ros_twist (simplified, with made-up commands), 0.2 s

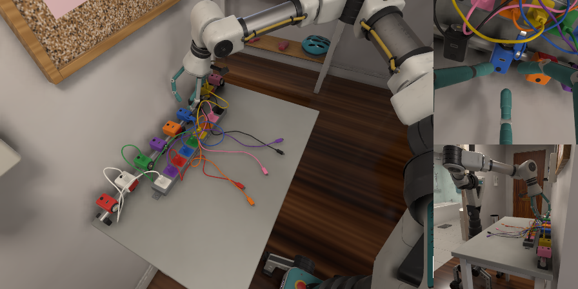R 683 -291 132, 32 8 -94, 17 97 15, 35, tips 0 -24 200, 21 12 200, -21 12 200. Base. Camera 277 201 681, 32 -53 -79, -88 -47 -4

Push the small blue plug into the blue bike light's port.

twist: {linear: {x: -0.009, y: 0.007, z: 0.009}, angular: {x: -0.25, y: -0.09, z: 0.63}}
gripper: {position: 0.036}
thumb: {thumb_x: 0.000, thumb_y: 0.000, thumb_z: 0.000}
index: {index_x: 0.000, index_y: 0.000, index_z: 0.000}
middle: {middle_x: 0.000, middle_y: 0.000, middle_z: 0.000}
cmd_vel: {linear: {x: 0.000, y: 0.000}, angular: {z: 0.00}}
